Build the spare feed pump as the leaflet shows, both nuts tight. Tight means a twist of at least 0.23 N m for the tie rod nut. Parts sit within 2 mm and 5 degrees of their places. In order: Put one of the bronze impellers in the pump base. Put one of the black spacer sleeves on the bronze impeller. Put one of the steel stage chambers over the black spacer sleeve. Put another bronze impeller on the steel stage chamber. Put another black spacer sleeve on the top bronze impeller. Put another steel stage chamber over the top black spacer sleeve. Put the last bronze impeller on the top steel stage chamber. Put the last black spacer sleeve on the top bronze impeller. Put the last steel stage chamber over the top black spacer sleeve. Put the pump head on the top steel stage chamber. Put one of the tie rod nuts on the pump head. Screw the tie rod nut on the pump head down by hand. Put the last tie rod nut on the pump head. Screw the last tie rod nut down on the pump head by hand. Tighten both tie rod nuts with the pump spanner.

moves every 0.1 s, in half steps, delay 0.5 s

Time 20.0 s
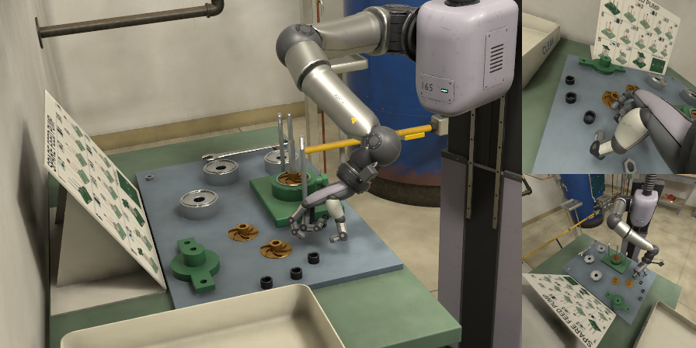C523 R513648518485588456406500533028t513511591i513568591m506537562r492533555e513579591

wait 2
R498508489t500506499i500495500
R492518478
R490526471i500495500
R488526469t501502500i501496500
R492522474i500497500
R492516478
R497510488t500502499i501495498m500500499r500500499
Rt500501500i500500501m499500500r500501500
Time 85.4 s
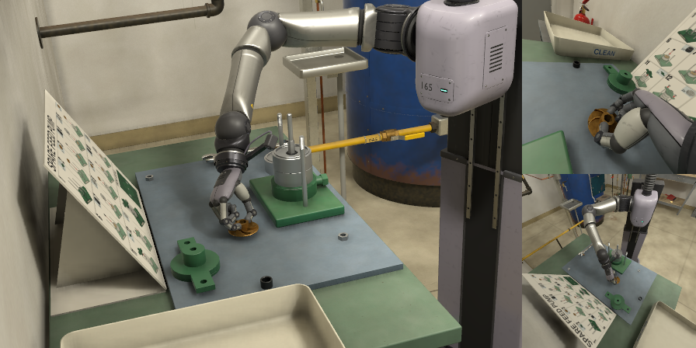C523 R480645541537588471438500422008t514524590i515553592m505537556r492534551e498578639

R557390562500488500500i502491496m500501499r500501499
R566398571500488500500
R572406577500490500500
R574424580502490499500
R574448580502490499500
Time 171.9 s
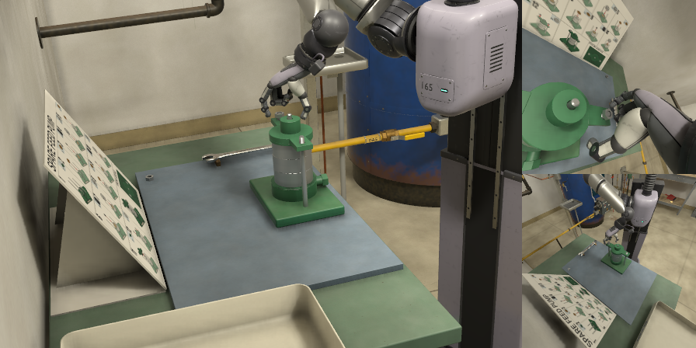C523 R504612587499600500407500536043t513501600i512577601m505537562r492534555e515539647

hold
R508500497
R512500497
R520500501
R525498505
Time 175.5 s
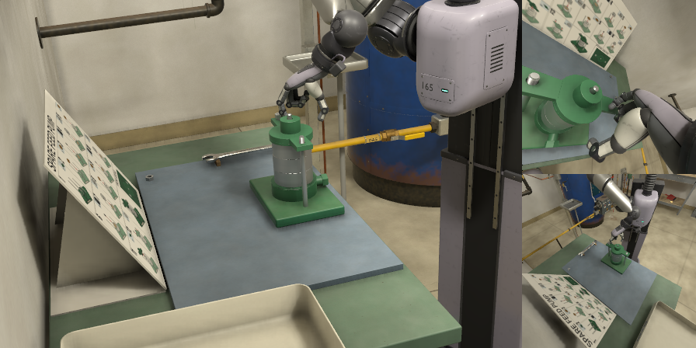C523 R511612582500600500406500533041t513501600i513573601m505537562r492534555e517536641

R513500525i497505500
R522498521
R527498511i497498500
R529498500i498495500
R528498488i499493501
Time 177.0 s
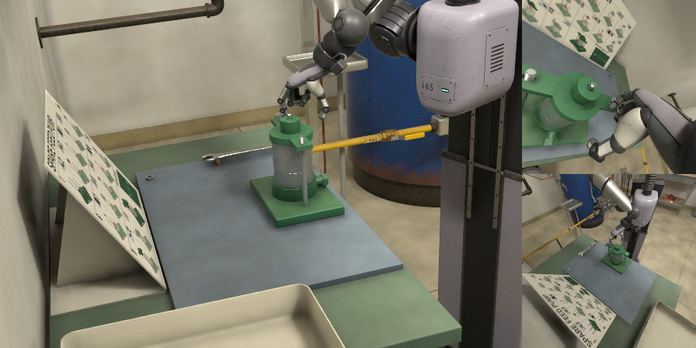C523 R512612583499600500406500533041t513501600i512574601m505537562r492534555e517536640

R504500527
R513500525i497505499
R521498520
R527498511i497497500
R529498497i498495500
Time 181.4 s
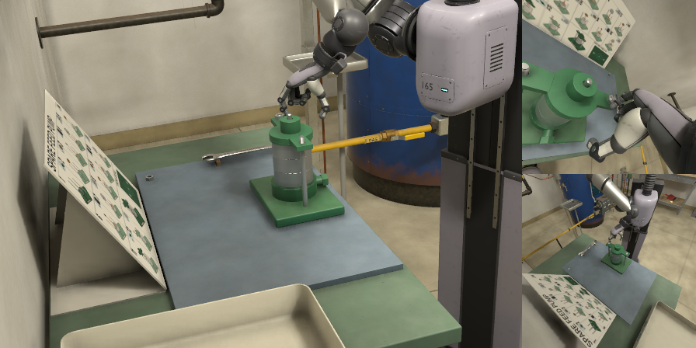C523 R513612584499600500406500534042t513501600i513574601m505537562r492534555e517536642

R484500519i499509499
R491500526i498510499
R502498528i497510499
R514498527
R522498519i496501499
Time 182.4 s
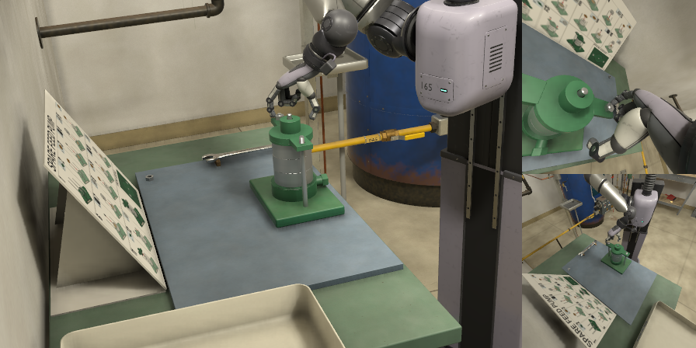C523 R509612587500600499406500533047t513501600i511584600m505537562r492534555e516537646

R498500472i502495501
R490498471i503495501
R480500478
R475500488i503501501
R477500501i501503500
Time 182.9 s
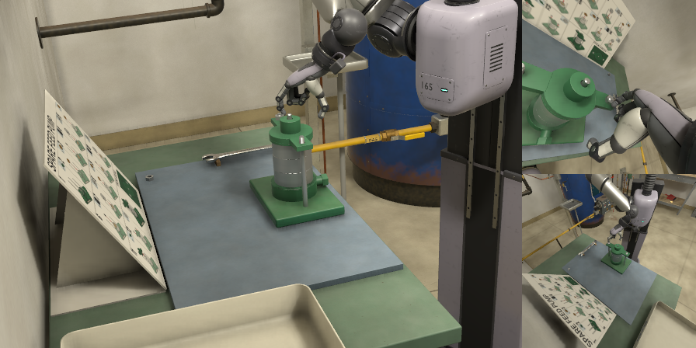C523 R513613586500600500406500534045t513501600i510580600m505537562r492534555e517536643

R482498510
R488498518i499506500
R494498523i499507500
R501500526i498508499
R508500526i497506499
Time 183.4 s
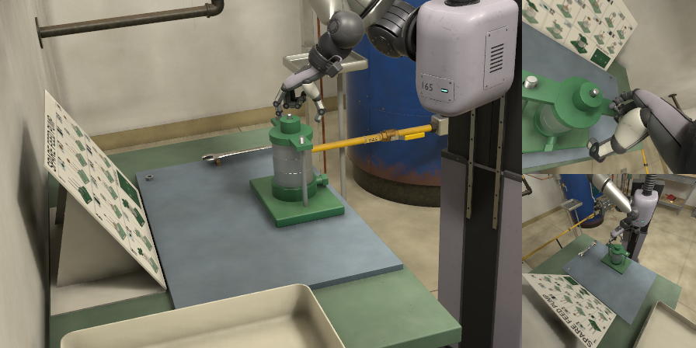C523 R509613582500600500406500533041t512501600i514572601m505537562r492534555e517536641

R498498518i496502499
R483498507
R480498499i498497500
Ri500497500
Ri500497500
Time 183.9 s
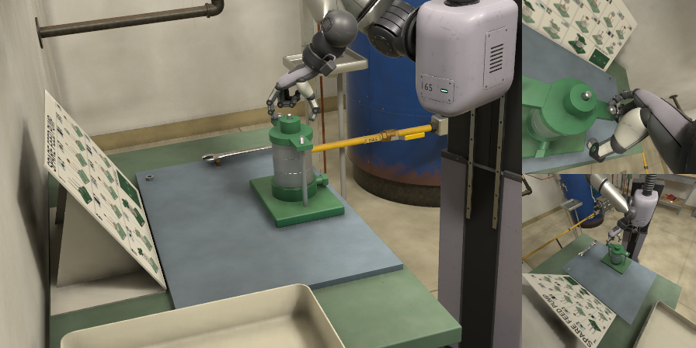C523 R508613586500600500406500533046t512501600i514583600m505537562r492534555e516537646

hold
hold
hold
hold
hold
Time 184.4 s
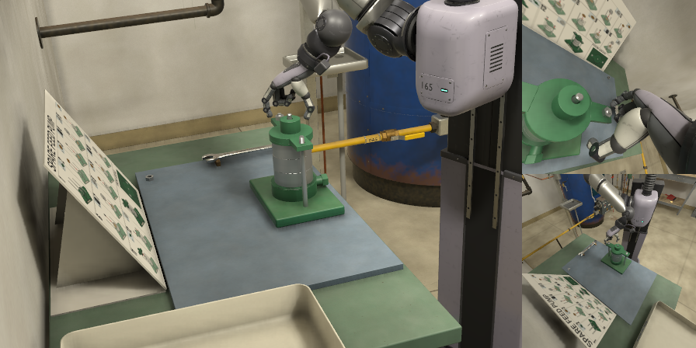C523 R505612587500600500406500533044t513501600i512579600m505537562r492534555e516538647

R490476500500506500500t500506494i501491491
R474454501500510500500t501512491i501487491
R437454504500516500500t501511492i501489493
R404470508500518500500t500509496i500497498
R380494512500520500500t500504498i500499499
R370510519501520502500t500505498i501494498m500500499r500500499
R370530526501520502500t500501500i500497500m500500501r500500501
R377546533501522502500t500503499i501495499m500500499r500500499e470542499
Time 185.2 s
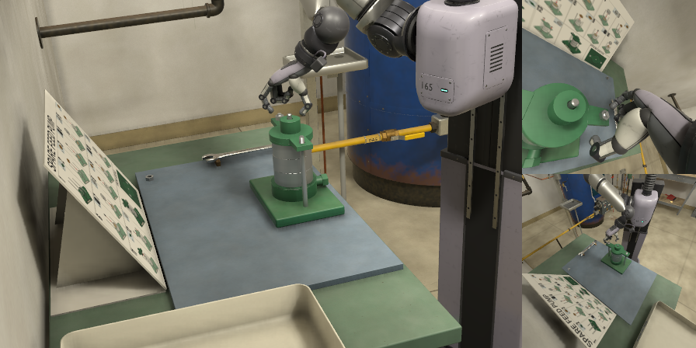C523 R502608587500600500407500536030t513510594i513567592m505537562r492534555e517538649

R386562542501522502500t501511497i502489496m500500497r500500498
R394574546501522502500t500499500i500501500m499500500r499500500
R399580550501520502500i499505502m500500501r500500501
R401582551499520503500
R401582551499520503500
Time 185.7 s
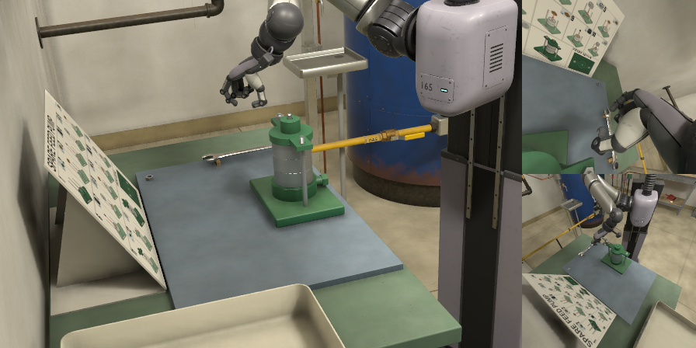C523 R476610591500600500414500550020t513517590i514561591m505536562r492534555e512544650

R401580551499520503500
R401582551500520500500
R401580551500520500500
R406576547500520500500
R414570544499518503500
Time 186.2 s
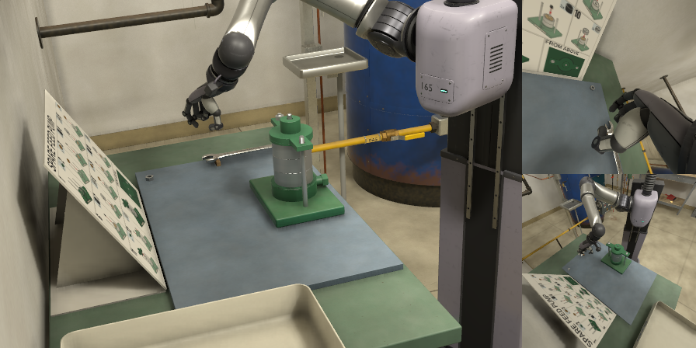C523 R457624600500600500421500561020t513517590i514562591m505537562r492534555e506553648

R428560537499514503500
R443548530499512503500
R464530518
R480514509
hold
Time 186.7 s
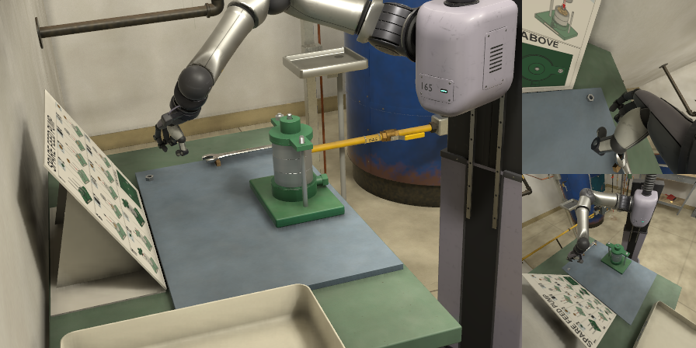C523 R436641610501600500431500572021t513516590i514563592m505537562r492534555e501565641

hold
R503498501
hold
hold
hold
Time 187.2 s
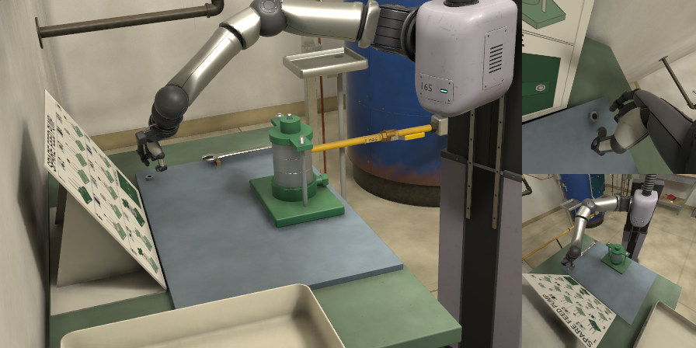C523 R426649615500600500435500576021t513516590i514563592m505537562r492534555e499572636

hold
hold
R503496501
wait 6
R498512494500508500500t500502500i500498499
R494526487500514500500t501510498i502490497m500500499r500500499
R491534484500518500500t500502500i500497500m500500501r499500500
R493530486500516500500t501510497i501491497m500500499r500500499
R496518491t500498501i499503502m500500501r500500501
hold
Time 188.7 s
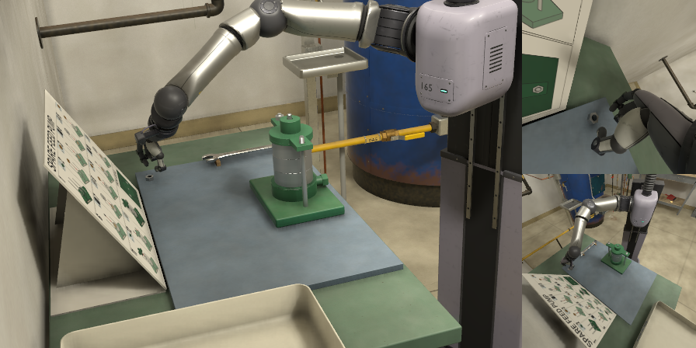C523 R426649615500600500436500576021t513516590i514563592m505537562r492534555e499572636

hold
hold
R503500501i500501500
hold
hold
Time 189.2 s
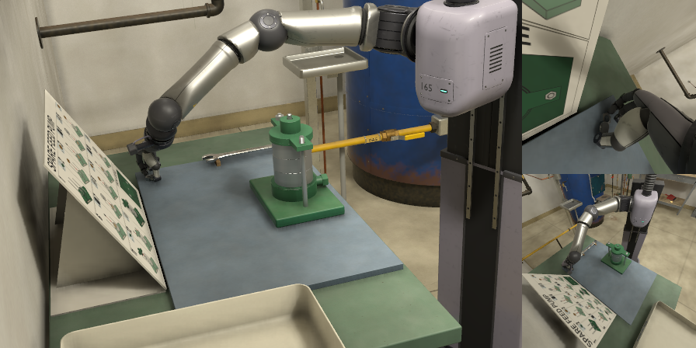C523 R425654612500600500443500582011t514523589i514556591m505537562r492534555e498579629

hold
R503500501
hold
hold
Rt501505500i500496501
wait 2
Ri500495500
Rt500501500
Rt500501500i501495500
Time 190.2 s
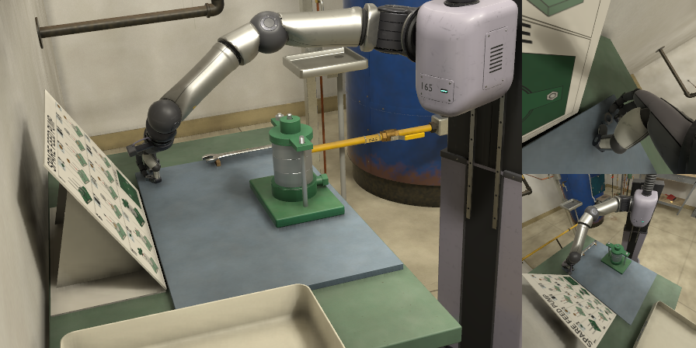C523 R425654613500600500444500583014t514521590i514558591m505537563r492534556e498579629

Rt500498500i500500501
Rt500501499i500498499m500500499r500500499
Rt500504498i500497498m500500497r500500497
Rt501506498i501495498
R503490498500498500500m500500497
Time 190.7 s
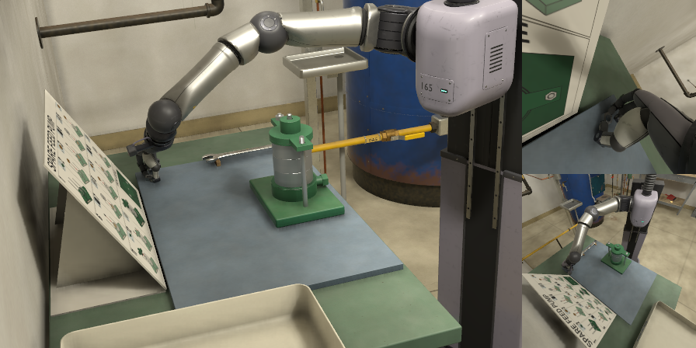C523 R425654613500600500444500583007t514525591i515552591m505537563r492534556e498579629

R508472494500494500500t501505498i501494498m500500497r500500498
R524452486500488500500r500500498
R547436470501482502500t500506498m500500497r500500498
R572428456501478502500r500500498
R586426446500476500500
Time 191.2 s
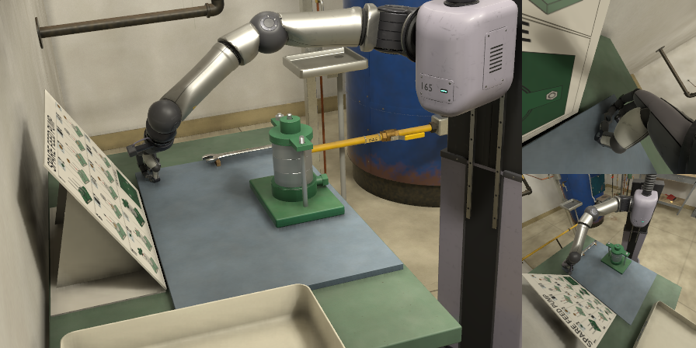C523 R425654612500600500443500582006t515526590i515551591m505537560r492534553e498579629

R595426440500474500500m500500498r500500498
R600426436500474500500
R601426435500474500500
R601426435500474500500m500501498r500501499
R601428435501474497500
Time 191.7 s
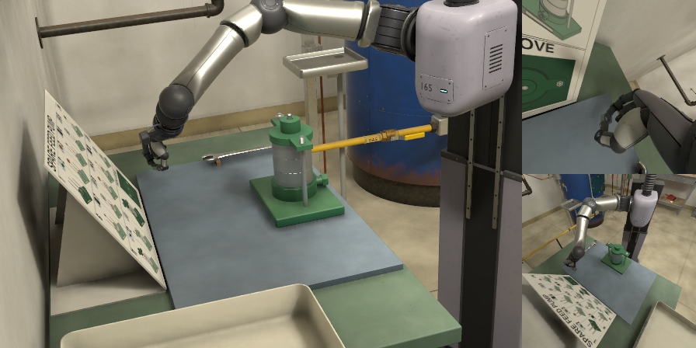C523 R434643606499600500434499575006t515526590i515551591m505537556r492534550e500566636

R601428435501474497500
R601428435502474499500
R601428435500474500500r500501499
R601432435500474500500
R603436434500472500500
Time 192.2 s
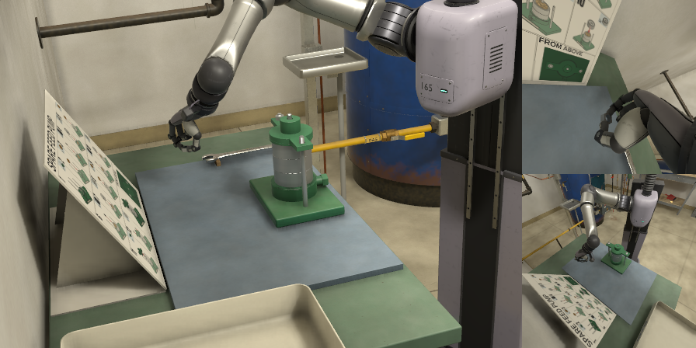C523 R456627592499600500420500561006t515526590i515551591m505538553r492535548e505554641

R606446432500472500500e521466478
R609454430500472500500
R613464427502472499500
R614474426502472499500
R611484429502474499500
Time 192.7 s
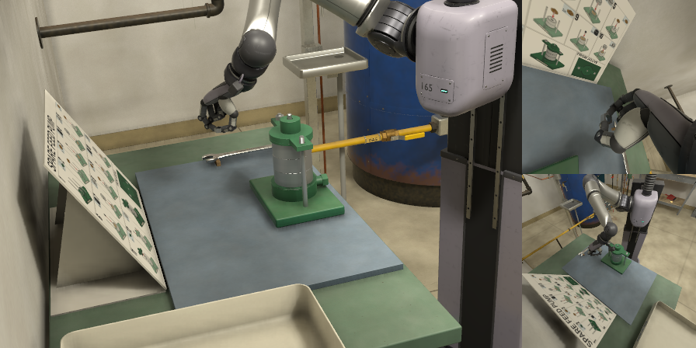C523 R476614579499600500411499545006t515526590i515551591m505538553r492536547e510544639

R603494434499476498500
R590500443499480498500
R575502453499484498500
R555502467500488500500
R534502479
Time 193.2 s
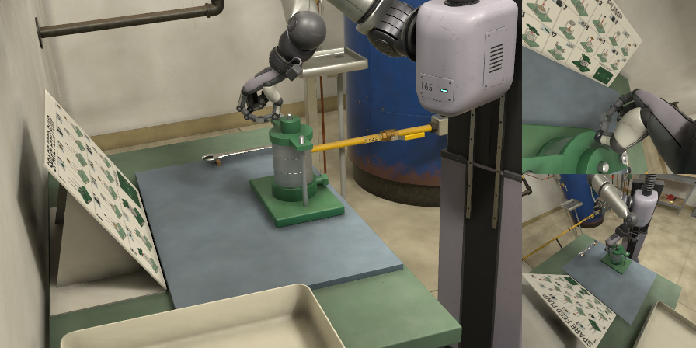C523 R498608565499600500404499527006t515526590i515551591m505538553r492536547e515538631

hold
hold
hold
R502498499
hold
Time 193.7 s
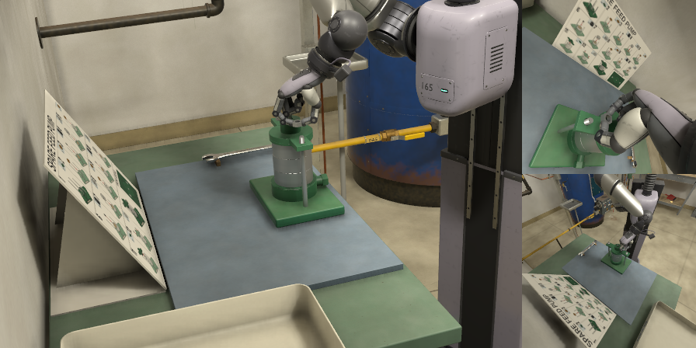C523 R510608558499600500402499518006t515526590i515551591m505538553r492536547e518535622

hold
hold
hold
R502498499
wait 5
R499510491
R497520485
R497524485
R500518490
R502512496
R502508499
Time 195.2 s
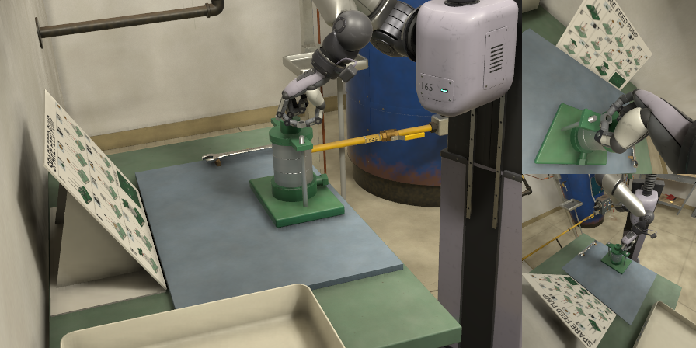C523 R510608557499600500402499517006t515526590i515551591m505538553r492536547e519536621

R502508499
R502508499
hold
hold
hold
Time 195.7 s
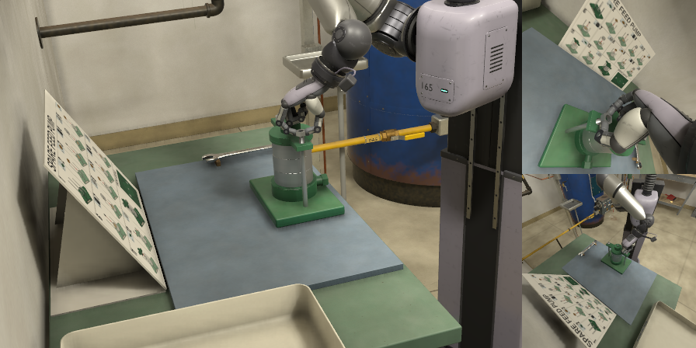C523 R510612555499600500402499517006t515526590i515551591m505538553r492536547e518537618

hold
R503502501500514500500
R503504501500528500500
R503504501500540500500
R503502498500544500500
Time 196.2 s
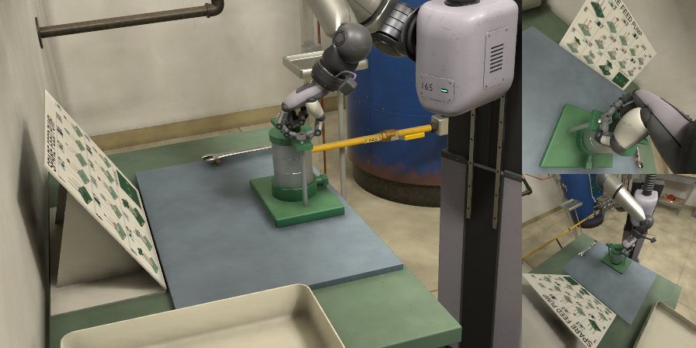C523 R510613555499600500402499517006t514526590i515551591m505538553r492536547e518537618

R504500499500546500500
R504500499500548500500
R504500499500548500500
R504500499500544500500
R504500499500532500500
